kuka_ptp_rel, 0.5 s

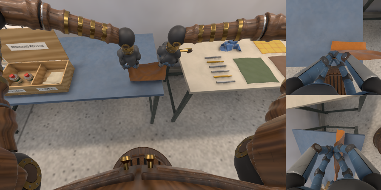R joints 48 97 -104 120 64 -68 -55, 698 -188 210, 41 -1 -91, -64 71 -29, 3, tips 0 -11 176, 12 2 176, 1 11 175, -10 -2 175. L joints 27 104 -110 113 -111 65 48, 700 33 209, 41 0 -91, 64 -71 29, 4, tips 0 8 181, 8 -2 183, -4 -15 178, -14 -1 177. Torso joints 363. Base. Camera 106 -6 792, 51 -3 -86, -7 -100 0

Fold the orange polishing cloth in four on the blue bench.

R: PTP_REL {A1 1.61, A2 -2.94, A3 -3.60, A4 6.04, A5 -8.01, A6 -1.29, A7 6.15}
R: GRIP(0.0)
L: PTP_REL {A1 -0.12, A2 -2.45, A3 -2.86, A4 5.87, A5 -7.61, A6 1.62, A7 8.10}
L: GRIP(0.0)
